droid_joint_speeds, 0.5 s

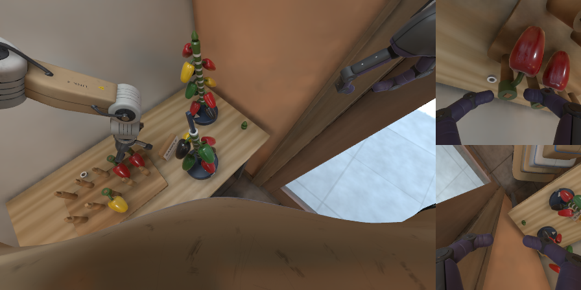R joints 159 44 -117 133 -74 41 84, 287 -281 1218, 15 1 -99, -4 100 0, 39, tips 0 -28 130, 0 27 131. L joints 89 17 -133 96 -74 -17 159, 369 347 869, 11 47 -87, -97 24 0, 40, tips 0 29 130, 0 -27 130. Torso joints 587. Base. Camera 80 -4 1436, 45 -3 -89, -6 -100 0

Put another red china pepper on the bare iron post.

[0.00, 0.00, 0.00, 0.00, 0.00, 0.00, 0.00, 0.69, 0.000, 0.000, 0.000, 0.000, 0.000, 0.000, -0.03, -0.01, -0.01, -0.04, 0.02, -0.01, -0.02, 0.73, 0.000, -0.012, -0.001, 0.000, 0.013, 0.000, 0.000, 0.000, 0.000, 0.000]
